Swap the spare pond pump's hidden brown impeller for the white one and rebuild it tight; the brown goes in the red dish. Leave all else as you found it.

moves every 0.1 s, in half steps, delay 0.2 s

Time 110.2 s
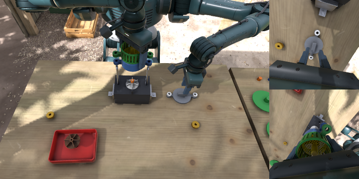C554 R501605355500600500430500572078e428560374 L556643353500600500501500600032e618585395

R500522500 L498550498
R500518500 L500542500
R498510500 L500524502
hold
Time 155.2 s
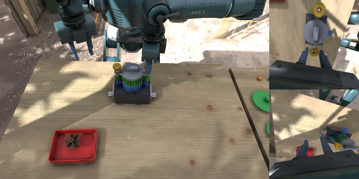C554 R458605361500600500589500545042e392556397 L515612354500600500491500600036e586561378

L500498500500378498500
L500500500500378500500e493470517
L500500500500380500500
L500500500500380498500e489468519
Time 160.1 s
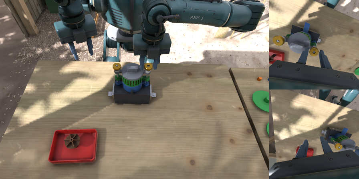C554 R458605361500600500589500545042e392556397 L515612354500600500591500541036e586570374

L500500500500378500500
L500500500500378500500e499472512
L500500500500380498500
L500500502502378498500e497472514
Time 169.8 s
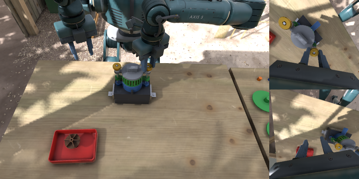C554 R458605361500600500590500545042e392556397 L515613354500600500592500539027e586571373

L502498498500620502500
L500498498500620502500e495518492
L500498498500612502500
L500498498498574502500
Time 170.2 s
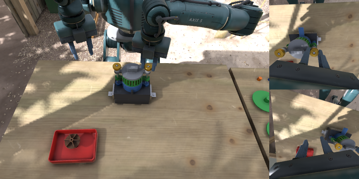C554 R458605361500600500589500545042e392556397 L515613354500600500588500452027e586575371

L500498498500520502510
L500498498500458500509
L500498500500408500500e505478508
L498500502500386500500
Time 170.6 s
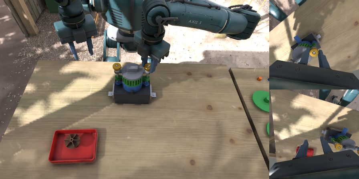C554 R458605361500600500589500545042e392556397 L515613354500600500583500444036e585577371

L500500500500382500500
L500502500500382500500e503478510
L500500500500382498500
L500498500500382498500
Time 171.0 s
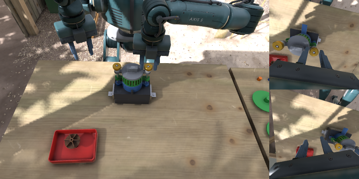C554 R458606361500600500590500545042e392556397 L515613354500600500596500527036e586572373

L500500500500382498500e501476510
L500500500500382500500
L500500500500382500500e501474512
L500500500500382500500
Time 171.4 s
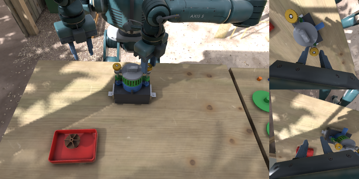C554 R458605361500600500590500545042e392556397 L515613354500600500551500586036e586567375

L500500500500382498500e497472512
L500500502500382498500
L500500500500384498500
L500500500500384500500e495472514
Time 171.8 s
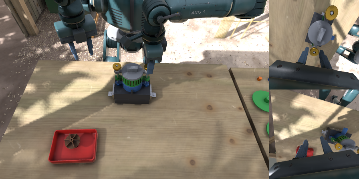C554 R458605361500600500590500545042e392556397 L515613354500600500456500590036e586561378

L500500500500382500500
L500500502500382498500e493468517
L500502500500382498500
L500500500500382500500e491470519
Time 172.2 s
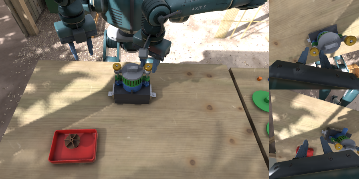C554 R458605361500600500589500545042e392556397 L515613354500600500403500525036e585555381

L500500500500382500500
L500500500500384498500e487468521
L500500500500384498500
L500500500498384498500
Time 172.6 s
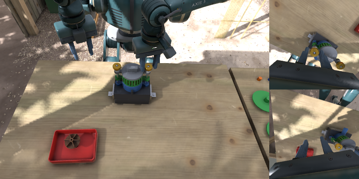C554 R458605361500600500590500545042e392556397 L515613354500600500413500451036e582549385

L502500500498390500482e484466523
L500500500500430500500
L500498500500474500500
hold
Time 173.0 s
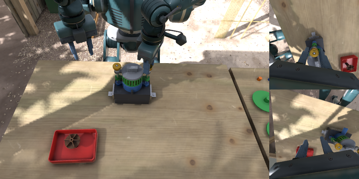C554 R458605361500600500589500545042e392556397 L515613354500600500469500405028e579543389

hold
hold
L500500500500546500500
L500500500500590500500
L500500502500610502500e517532479
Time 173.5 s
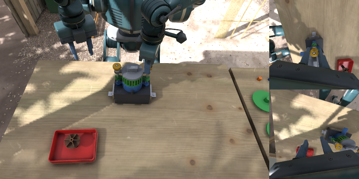C554 R458605361500600500590500545042e392556397 L515613354500600500458500409027e580544388

L500500502502610502500
L500500502502610502500e513530481
L500500502502612502500
L500500502500612502500e511528483
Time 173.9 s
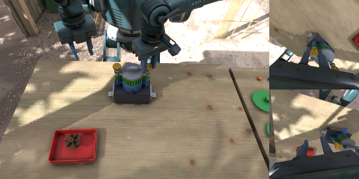C554 R458605361500600500590500545042e392556397 L515613354500600500403500478027e583550383

L502500502500610502500
L502500502502610502500
L502500502502610500500e507526487
L502498502502610500500
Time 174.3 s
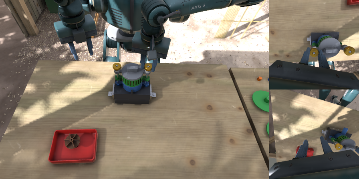C554 R458605361500600500590500545042e392556397 L515613354500600499412500547027e585557380

L502498502500610502500
L502498502500610502500e505526488
L504498502502610500500
L504498502502610500500e501520490
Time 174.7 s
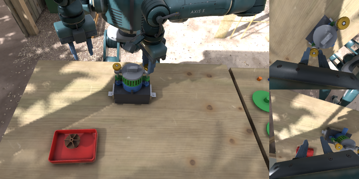C554 R458605361500600500590500545042e392556397 L515613354500600499474501596027e586562377

L504498500502610500500
L504498500500610500500
L504498500500606500500e499520492
L502498500500588500500
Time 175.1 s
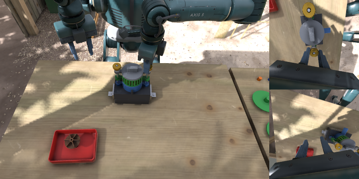C554 R458605361500600500589500545042e392556397 L515613354500600500560500580027e586568374

L502498498500572500500
L502498498500560500500
L502498498500558500500e500506498
L502498498500560500500
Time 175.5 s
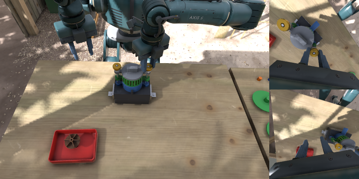C554 R458605361500600500590500545042e392556397 L515613354500600500590500544027e586571373

L502498498500558500500
L502498498500544500500
L502498498500530500500
L500500500500494500500
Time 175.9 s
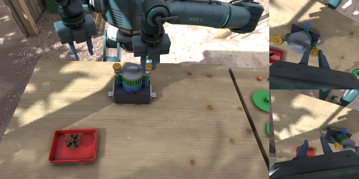C554 R458605361500600500590500545042e392556397 L515613354500600500600500508028e586573372

L500500502
hold
hold
hold
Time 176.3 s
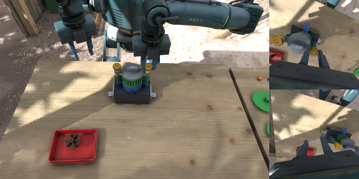C554 R458605361500600500589500545042e392556397 L515613354500600500599500510027e586573372

L500500500500500500510
L500500500500500500509
hold
hold
L500496500500500500506
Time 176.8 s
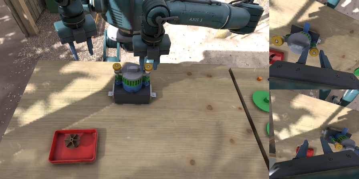C554 R458605361500600500589500545042e392556397 L515613354500600500599500510036e586573372

L502476502
R504500500 L506454504
R522500496 L521438509e512456523
R543500491 L541434515500500500528e529448536
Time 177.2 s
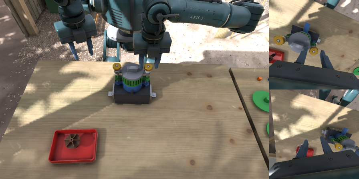C554 R459605361500600500590500545042e392556397 L516607355500600500599500510042e586571373

R567498487 L564450526e551470540
R583498484 L582474532e572484551
R589500482 L591494536e580494558
R583500484 L585504534e574508555
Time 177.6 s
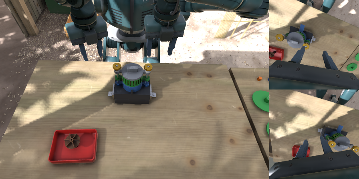C554 R471605359500600500590500545042e403552390 L528598360500600500599500510069e596564382

R565500487 L568506527
R545500491 L547506519
R522500494 L521502509
L506500504
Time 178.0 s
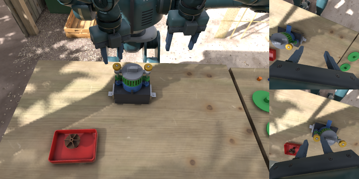C554 R486605356500600500590500545042e416550384 L543599366499600500599501510070e609567392

L500500500
hold
hold
hold
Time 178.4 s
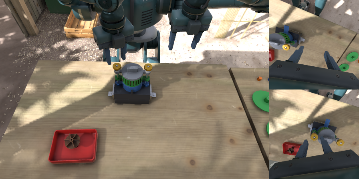C554 R486605356500600500590500545042e417550384 L544599366500600500599500510070e610567392

hold
R500518500
R502538500
R502542500
R500534500
R500520500
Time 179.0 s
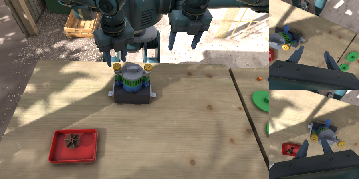C554 R487611356500600500589500545042e416552383 L544599366500600500599500510070e610567392

R500508500
hold
R500500500500500500476
hold
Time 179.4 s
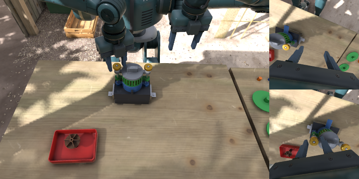C554 R487614356500600500590500545042e416553382 L544599366500600500599500510070e610567392

hold
hold
hold
hold
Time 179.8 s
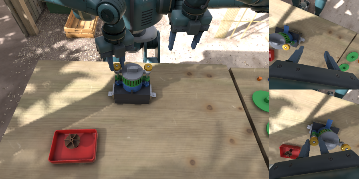C554 R487614356500600500590500544028e416553382 L544599366500600500599500510070e610567392

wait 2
R502500500500522500500
R502500500500546500500
R500500500500556498500
R500500502500556498500e507480514
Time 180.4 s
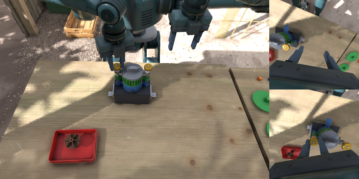C554 R487614356500600500595500530028e417552382 L544599366500600500599500510070e610567392

R500500502500556500500
R502500500500556500500
R502500500500544500500
R502500500500528500500
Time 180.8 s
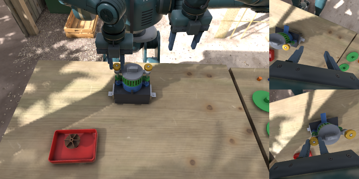C554 R487614356500600500600500490027e418548385 L544599366500600500599500510070e610567392

R500500500500492500500
hold
hold
hold
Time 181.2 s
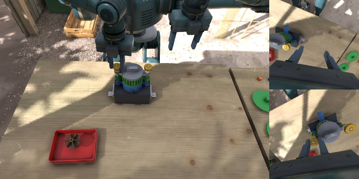C554 R487614356500600500599500486027e418548385 L544599366500600500599500510070e610567392

hold
R500500500500496500510
R500500500500496500509
hold
R500500500500500500500
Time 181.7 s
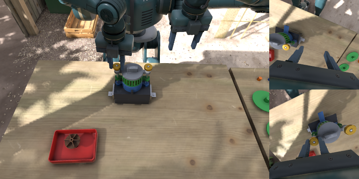C554 R487614356500600500599500487037e418548385 L544599366500600500599500510070e610567392

R498490500500500500506
R494462502
R481440509500500500529
R452436523
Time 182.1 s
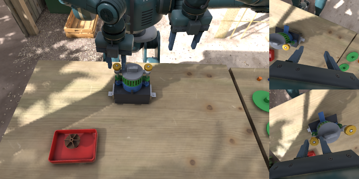C554 R486613356500600500599500488042e417547386 L544599366500600500599500510070e610567392

R420450534
R399472543e408506561
R399492545e410518561
R416500538e425522551
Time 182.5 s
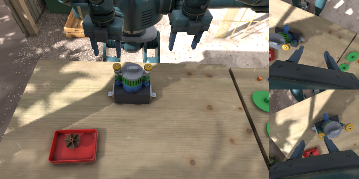C554 R474600361500600500599500488071e403546396 L544599366500600500599500510070e610567392

R444502524
R475502512
R494502502
R500500500
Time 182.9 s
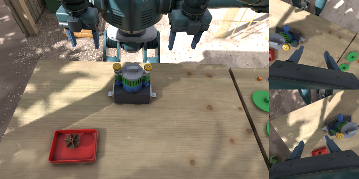C554 R458600368500600500599500488071e392550404 L544599366500600500599500510070e610567392

hold
hold
hold
hold
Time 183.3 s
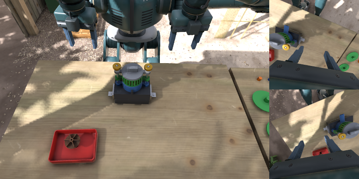C554 R458600368500600500599500488071e392550404 L544599366500600500599500510070e610567392

hold
hold
hold
hold
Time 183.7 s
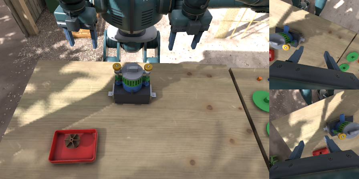C554 R458600368500600500599500488071e392550404 L544599366500600500599500510070e610567392

hold
hold
hold
hold
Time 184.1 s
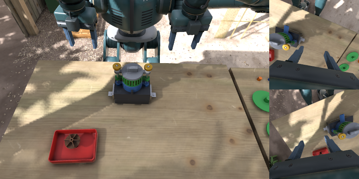C554 R458600368500600500599500488071e392550404 L544599366500600500599500510070e610567392

done
